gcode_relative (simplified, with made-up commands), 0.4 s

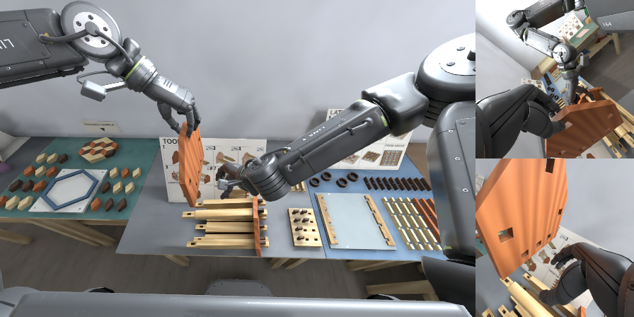R 378 53 302, -15 42 -90, 97 22 -5, 47, tips 13 10 105, 20 70 106, 5 70 105, -9 34 55, -18 33 50. L 425 128 473, 0 0 -100, -1 100 0, 9, tips 12 -27 105, 19 -48 106, 5 -48 106, -8 -34 49, -17 -32 45. Base. Camera 131 3 736, 63 1 -78, 2 -100 0

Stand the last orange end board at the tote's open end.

T1 G91 G1 X-13.5 Y0.3 Z-38.8 A-15.8 B-3.9 C-0.5 S48.1
T2 G91 G1 X-0.2 Y0.5 Z0.0 A0.0 B0.0 C0.0 S0.0
